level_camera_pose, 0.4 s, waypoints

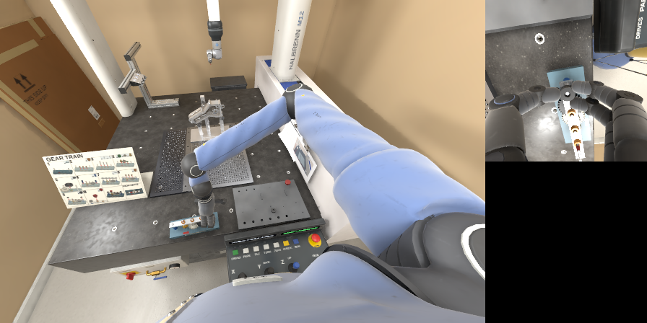R -155 806 350, 0 100 0, -2 0 -100, 15, tips 0 -20 158, 15 18 159, -15 17 159. Base. Camera 872, 0 75 66, 100 0 0
R461702337500600500498500400015t500500500i500500500m500500500 B500500500

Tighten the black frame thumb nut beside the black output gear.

R461701337499600500445499416018t500498500i500502500m500502500
